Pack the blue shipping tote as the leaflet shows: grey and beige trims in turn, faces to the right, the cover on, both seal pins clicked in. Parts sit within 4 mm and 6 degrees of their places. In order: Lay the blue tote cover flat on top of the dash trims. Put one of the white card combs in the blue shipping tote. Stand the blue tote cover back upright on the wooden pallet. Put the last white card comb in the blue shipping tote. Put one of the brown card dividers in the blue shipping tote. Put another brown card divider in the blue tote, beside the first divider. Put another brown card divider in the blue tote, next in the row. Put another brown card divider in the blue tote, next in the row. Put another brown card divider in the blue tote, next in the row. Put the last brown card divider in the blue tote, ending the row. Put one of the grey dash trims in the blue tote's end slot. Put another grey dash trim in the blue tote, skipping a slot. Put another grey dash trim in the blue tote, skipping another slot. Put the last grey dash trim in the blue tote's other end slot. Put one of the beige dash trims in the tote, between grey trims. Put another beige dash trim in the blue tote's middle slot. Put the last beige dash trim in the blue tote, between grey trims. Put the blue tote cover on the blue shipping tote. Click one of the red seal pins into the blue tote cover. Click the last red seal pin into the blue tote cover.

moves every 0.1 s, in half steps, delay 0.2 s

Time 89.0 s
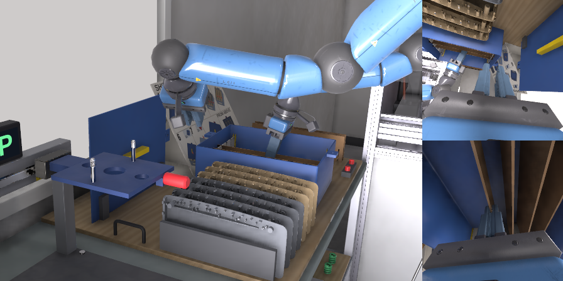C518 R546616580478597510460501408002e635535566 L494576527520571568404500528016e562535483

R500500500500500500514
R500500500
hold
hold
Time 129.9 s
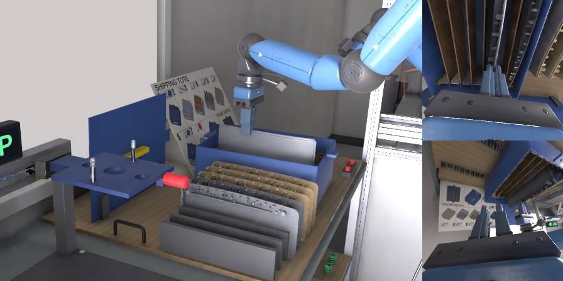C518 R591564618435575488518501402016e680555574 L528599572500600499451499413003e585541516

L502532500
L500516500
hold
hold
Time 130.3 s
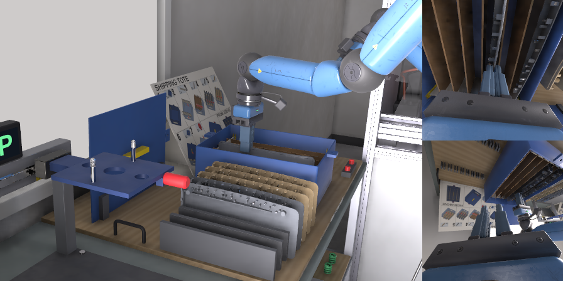C518 R591564618435575488518501402016e680555574 L528609572500600499451499413003e585541517

hold
L500500500500500500510
hold
hold
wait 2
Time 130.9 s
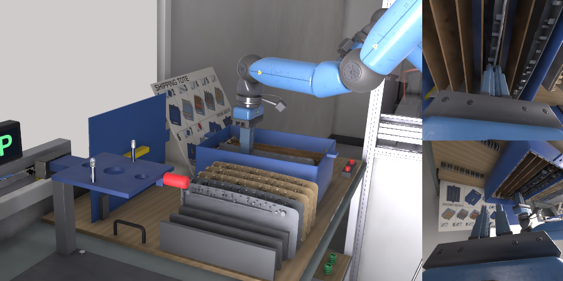C518 R591564618435575488518501402016e680555574 L528609572499600499451499413004e584541517

hold
hold
hold
hold
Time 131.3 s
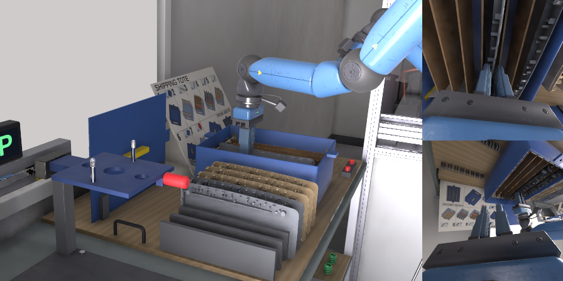C518 R591564618435575488518500402016e680555574 L528609572500600499451499413013e584541517

L500482498500500500507
L501462496500496500500
L501436486500484500500
L500420471500468500500
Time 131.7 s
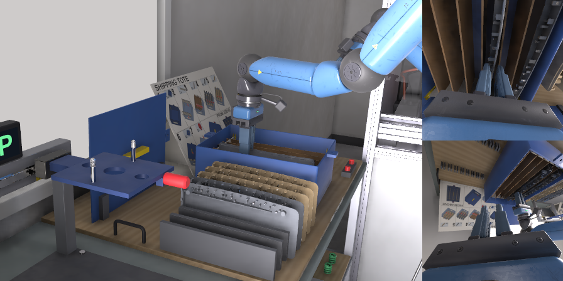C518 R591564618435575488518500402016e680555574 L528606572499600499451499413016e585541516

L496432448500442500500
L497456424500418500500
L498478412500406500500
L496494407500398500500
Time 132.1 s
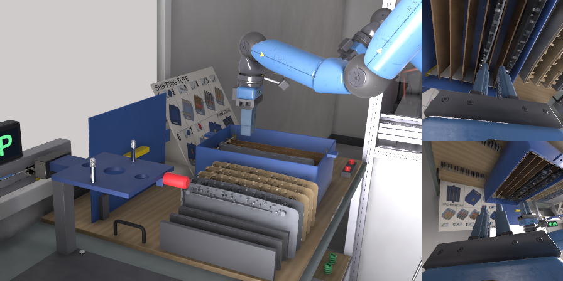C518 R591564619435575488518500402016e680555574 L528592564499600500483499401020e588545509

L495500407500396498500
L495500407500398500500
L496500407498398500500
L496500407498398500500
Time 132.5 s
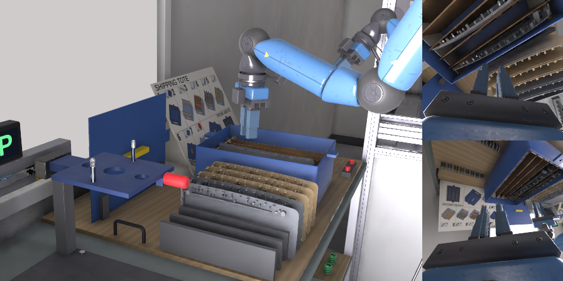C518 R591564618435575488518500402016e680555574 L527590543500600500557500418020e592550499

L496500407500396500500
L496500409500398500500
L496500407498398500500
L496500407498398500500
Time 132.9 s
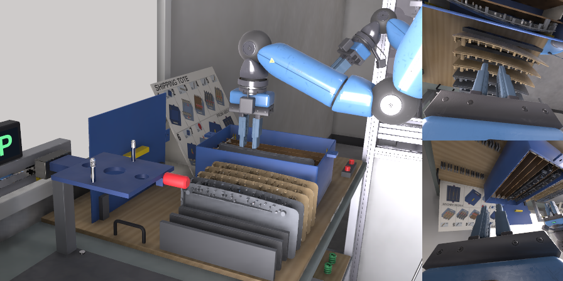C518 R591564618435575488518500402016e680555574 L526590523500600500599500483020e597553490

L498502410500398500500
L497508414500402502500
L497528424498416500500
L498546442498434500500
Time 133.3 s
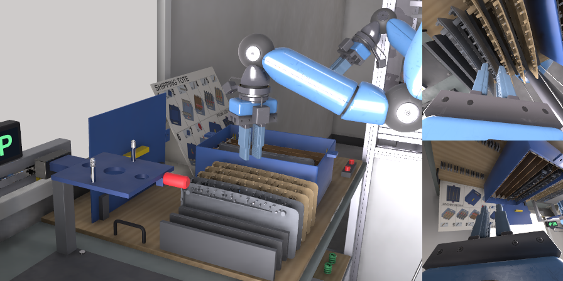C518 R591564618435575488518500402016e680555574 L525591502500600501582499558020e600554484

L499550467498462500500
L498540487498486502500
L498522498500496502500
hold
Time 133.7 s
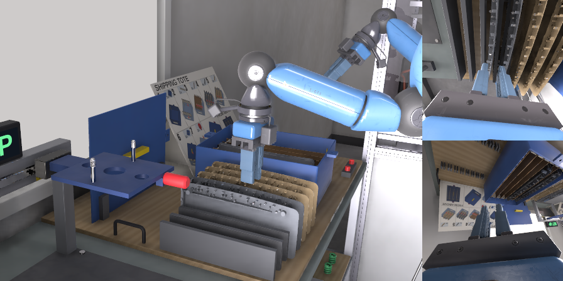C518 R591564618435575488518501402016e680555574 L525600492501600500552500586020e603555482

hold
hold
hold
L502516498
L502532498
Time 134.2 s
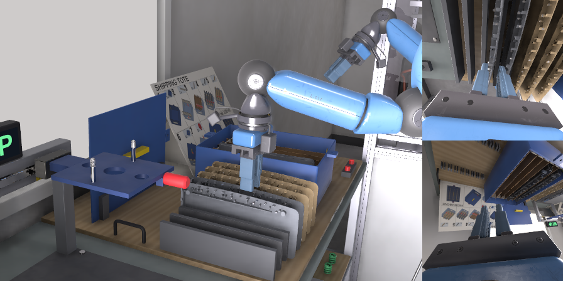C518 R591564618435575488518501402016e680555574 L525602492500600500551500586020e603555482

L502536500
L502534500
L502522500
hold
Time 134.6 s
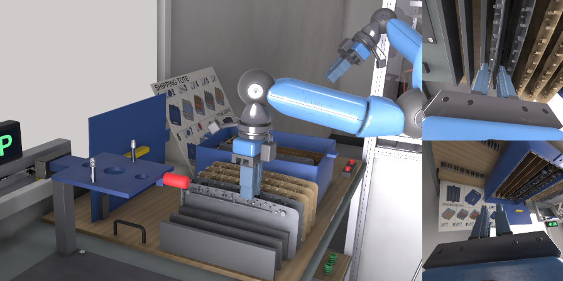C518 R591564618435575488518501402016e680555574 L525608492500600500551500586020e604555482

hold
L500498500500500500480
hold
hold
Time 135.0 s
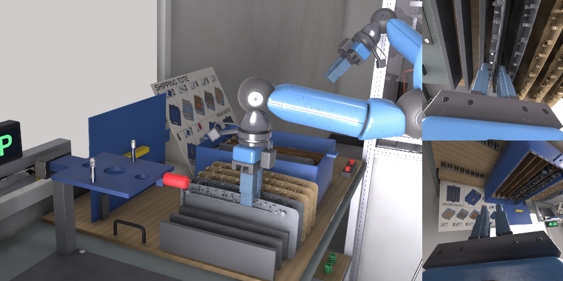C518 R591564618435575488518501402016e680555574 L525610492500600500551500586020e604555482

hold
hold
hold
L500482498
L500458498
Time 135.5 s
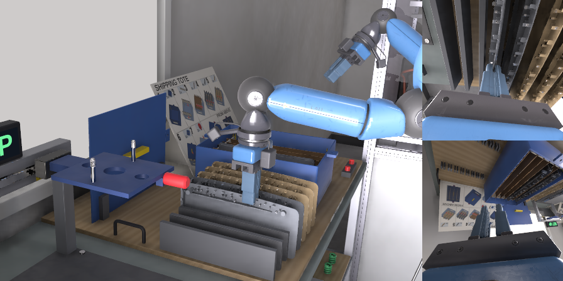C518 R591564618435575488518501402016e680555574 L525610492500600500551500586003e604555482

L498422500
L498392502499500504500
L495380505502502521500
L494386511503510533500
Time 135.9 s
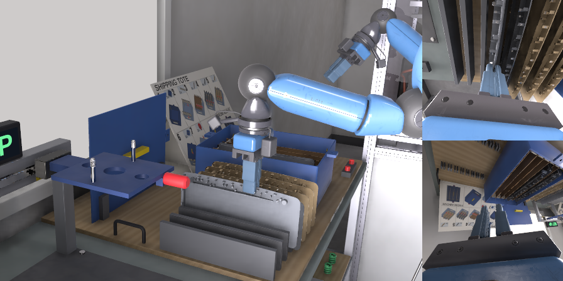C518 R591564618435575488518501402016e680555574 L525597492500600500551500586003e602555482

L500416531501528527500
L508450553495548513500
L509476573493566507500
L511492586491578504500
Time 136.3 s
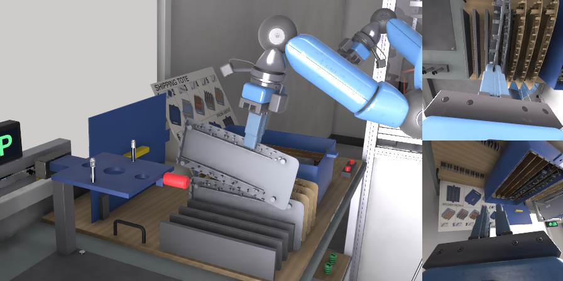C518 R591563618435575488518501402016e680555574 L525577496482598503563510577003e605556483

L514498591489584502500
L516498591491584504500
L518498590491582504500
L518498590491582504500
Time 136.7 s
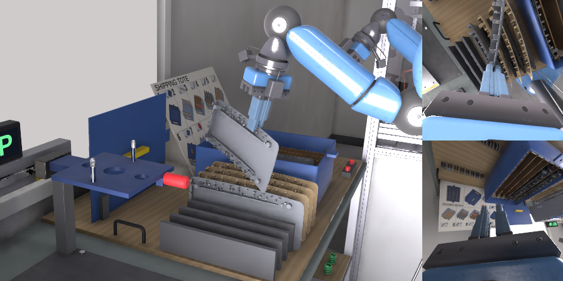C518 R591564618435575488518501402016e680555574 L527575515482598506595516527003e604555487

L516498589491584504500
L515498589491584506500
L515498589491582506500
L516498589491582504500
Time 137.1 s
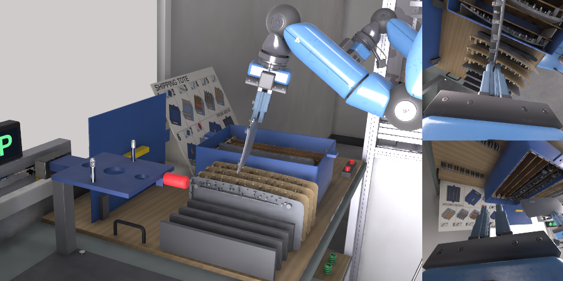C518 R591564618435575488518501402016e680555574 L531574535483598509591519463003e601554493

L518498590489582502500
L517496587489582504500
L517496587489584504500
L517498587489582502500
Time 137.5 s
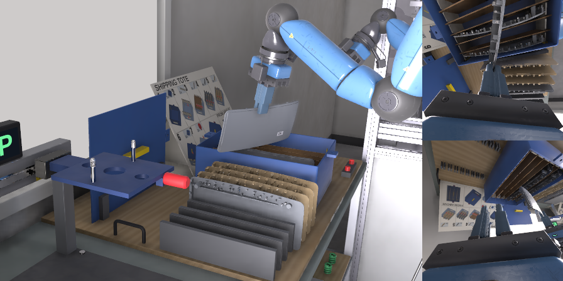C518 R591564618435575488518501402016e680555574 L535574555487599510550515415003e596550503

L516498583490578500500
L515498577490574500500
L515498564489564496500
L514496552486554491500
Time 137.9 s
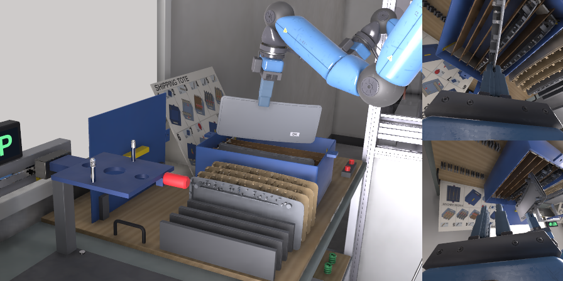C518 R591564618435575488518501402016e680555574 L538574574491599508490507401003e592545515

L511496537487540491500
L507498524491524492500
L504498511495512495500
hold
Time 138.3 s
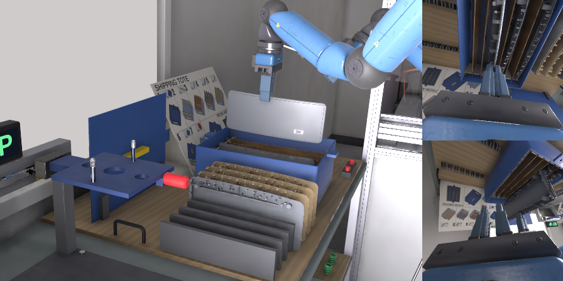C518 R591564619435575488518501402016e680555574 L541574585499600500455499411003e588538524

hold
hold
hold
hold
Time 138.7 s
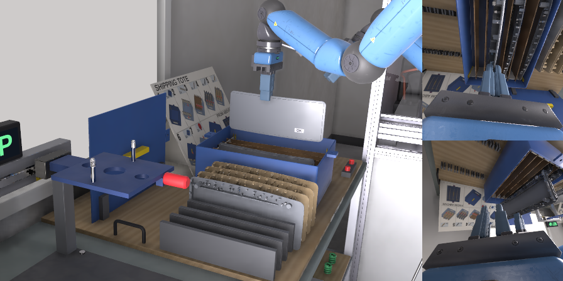C518 R591564618435575488518501402016e680555574 L541574586500600499452499412003e587537525

L502500498
hold
hold
hold
L498512500
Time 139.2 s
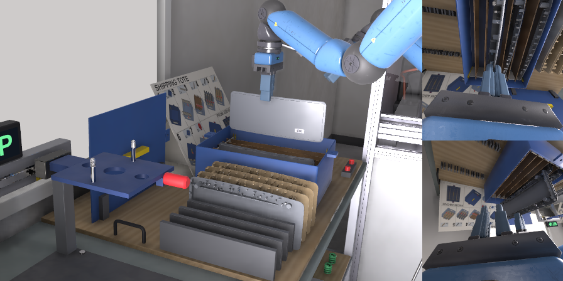C518 R591564618435575488518500402016e680555574 L541574585500600499452499412003e588538525

L496526501502500502500
L498542500
L500554500
L500556500
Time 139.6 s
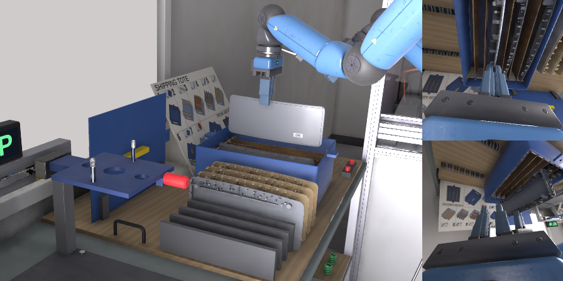C518 R591564618435575488518501402016e680555574 L541580586499600499452499412003e588539524

L500556498
L502558498
L502562500
L502564502
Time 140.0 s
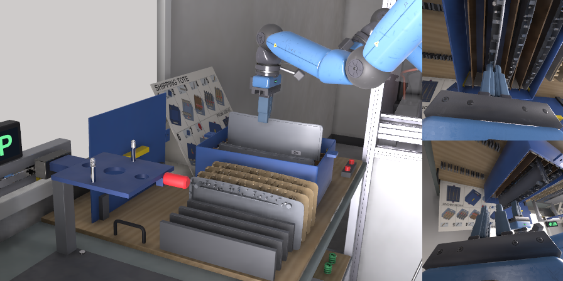C518 R591564618435575488518501402016e680555574 L541593585499600499452499412003e589540522

L500560500
L500548500
L500532500
L502514500
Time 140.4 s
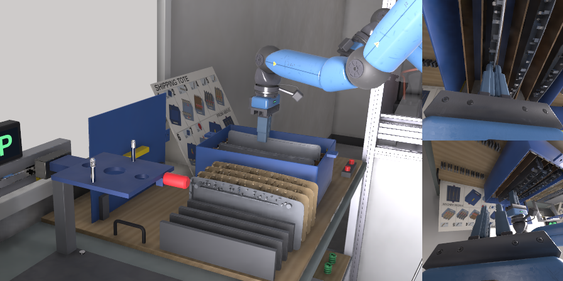C518 R591564618435575488518501402016e680555574 L541607586499600499452499412003e589540523

hold
hold
hold
L500500500500500500510
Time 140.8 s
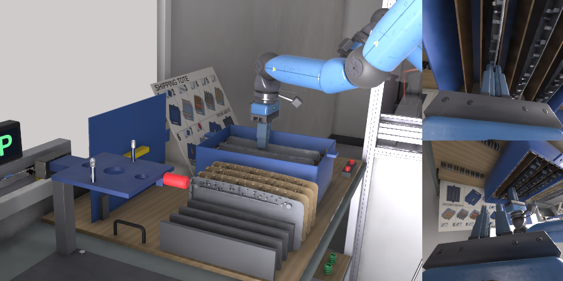C518 R591564618435575488518501402016e680555574 L541609586499600499452499412003e589539523

hold
hold
hold
hold
hold
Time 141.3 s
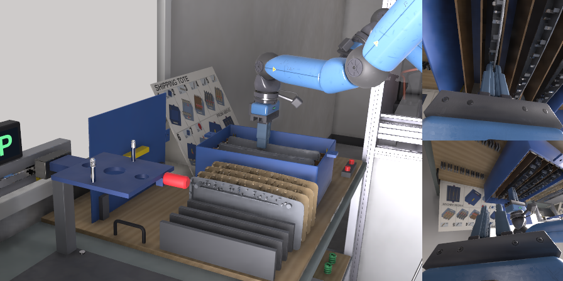C518 R591564618435575488518501402016e680555574 L541609586499600499452499412006e589539523

hold
hold
L500482498500500500507
L499462496500498500500
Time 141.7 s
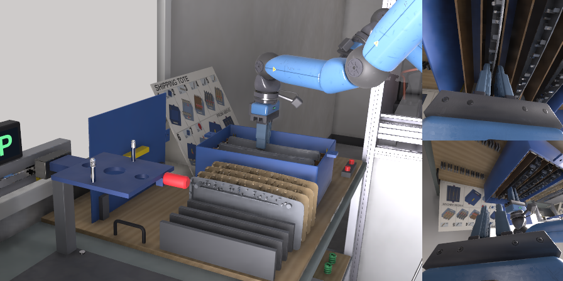C518 R591564618435575488518501402016e680555574 L541609586499600499452499412013e589539523

L497436487500486500500
L493418472500468500500
L490432447500442500500
L485458423500418500500
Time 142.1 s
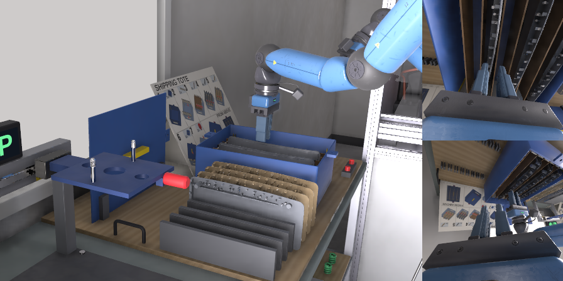C518 R591564619435575488518500402016e680555574 L540598584499600500459499409020e590541520

L482482410500404498500
L480496406500398498500
L481500404500396500500
L481500404500396500500
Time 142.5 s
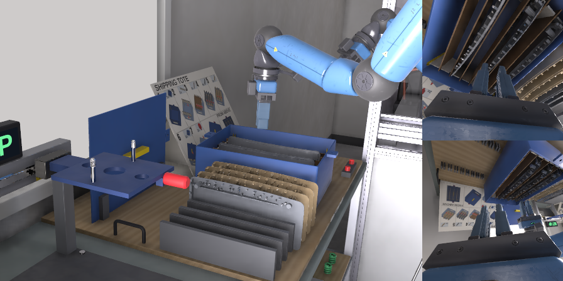C518 R591564618435575488518500402016e680555574 L537590567499600500521500402020e592547509

L480500406500396500500
L480500406500396500500
L480500406500398500500
L480500406498398500500
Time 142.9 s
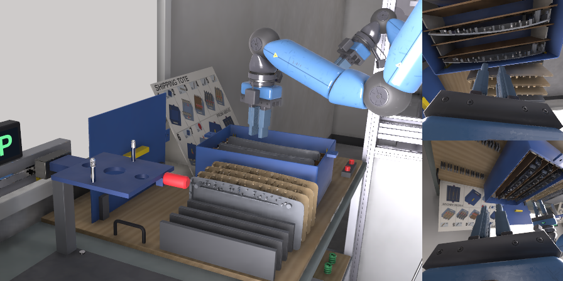C518 R591564618435575488518500402016e680555574 L532590546499600500585501447020e595551498

L480500406498396500500
L482502409500396500500
L482502409500398500500
L482508410498402500500
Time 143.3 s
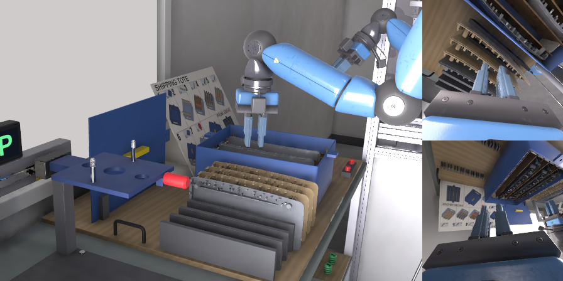C518 R591564618435575488518500402016e680555574 L528590525500600500597500524020e598553490

L483528423498416500500
L487546442500436500500
L495550466500462500500
L498540487498486500500
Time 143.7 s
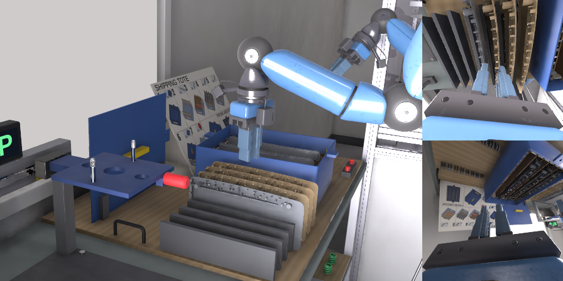C518 R591564618435575488518501402016e680555574 L524595507500600500559500580020e599554486

L498522498498496502500
L500506502500500502500
hold
hold
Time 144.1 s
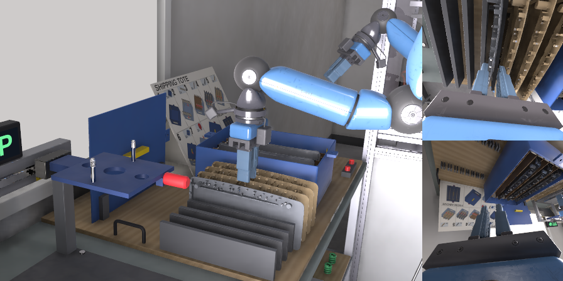C518 R591564618435575488518501402016e680555574 L523602504500600500549500587020e600554485

L500514498
L501532496500502500500
L501538496
L500534500
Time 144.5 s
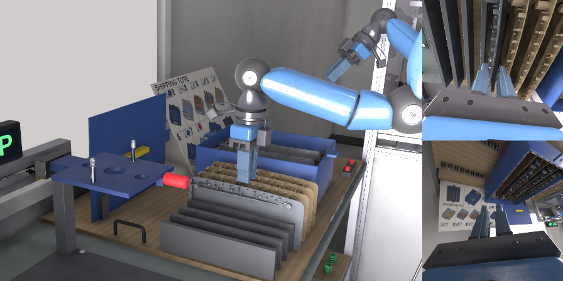C518 R591564618435575488518501402016e680555574 L524604504500600500550500587020e601555485

L502520500
hold
hold
L500498500500500500480
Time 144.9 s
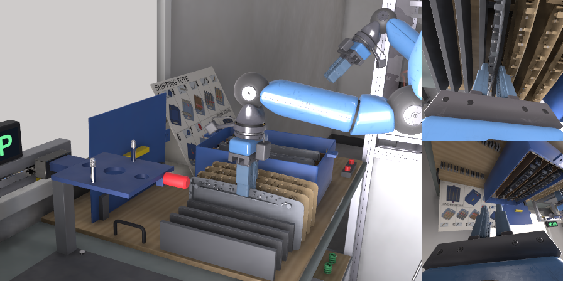C518 R591564618435575488518501402016e680555574 L524610504500600500550500586020e601555485

hold
hold
hold
hold
hold
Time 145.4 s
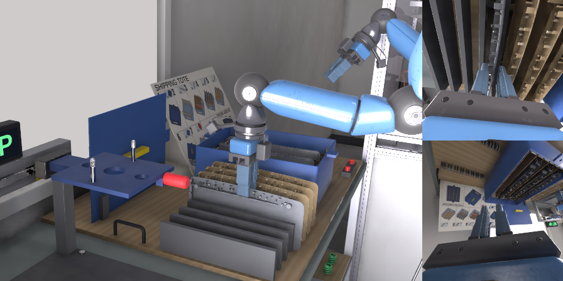C518 R591564618435575488518501402016e680555574 L524610504500600500550500586014e601555485

hold
hold
L498482498
L498460498
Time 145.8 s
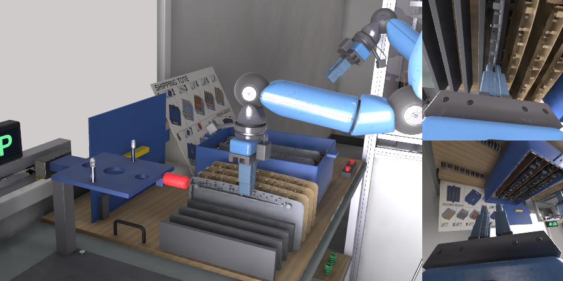C518 R591564619435575488518500402016e680555574 L524610504500600500550499587004e601555485

L500424500
L500394500499502504500
L494374501504502521500
L489368504507502538500
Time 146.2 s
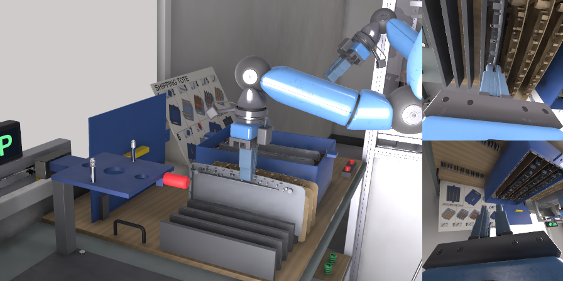C518 R591564618435575488518500402016e680555574 L524595504499600501550499587004e600554485

L495376515507512544500
L502392531506526540500
L512422553499546526500
L520454573489562514500
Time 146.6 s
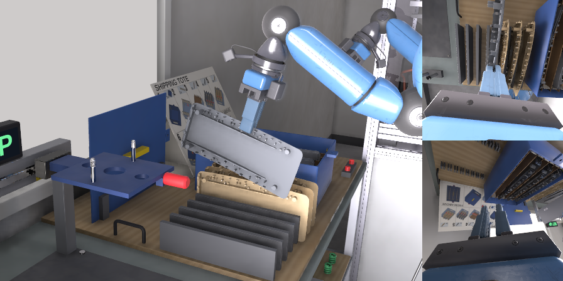C518 R591564618435575488518501402016e680555574 L523568507470595508557511581004e605555484

L523478586484572509500
L526492591482578507500
L530498592482580507500
L531498590484580509500
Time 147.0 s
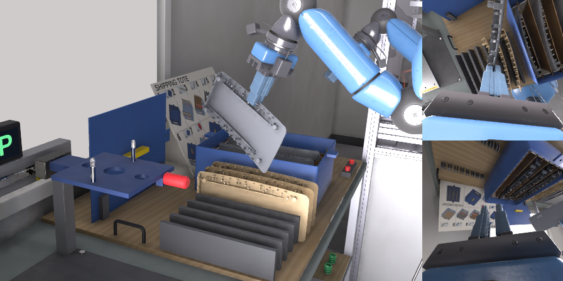C518 R591564618435575488518501402016e680555574 L528562525468594514589524539004e604555488

L531498590484580509500
L531500590484578509500
L531500590484578509500
L529500590484578509500
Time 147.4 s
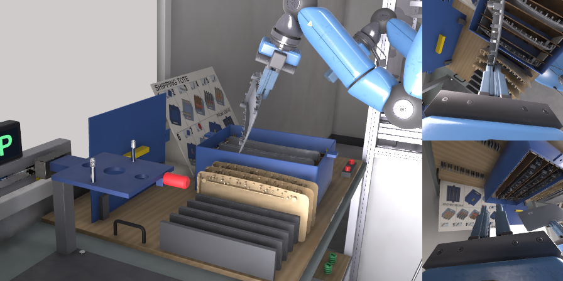C518 R591564618435575488518501402016e680555574 L534562546472594520592532478004e602554495

L529498590483580511500
L531498588483580511500
L531498588483578511500
L531498586485578511500
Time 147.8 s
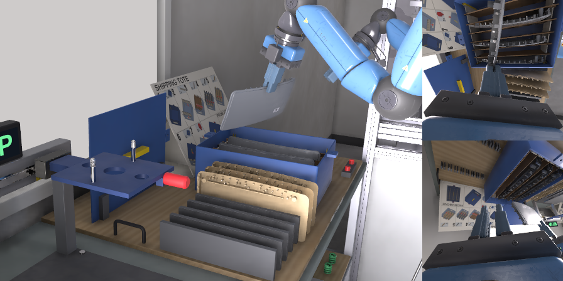C518 R591564618435575488518501402016e680555574 L541562566478595522559531425004e599551504

L531498586486580509500
L529500586484578507500
L527502579481574504500
L526508571478568500500
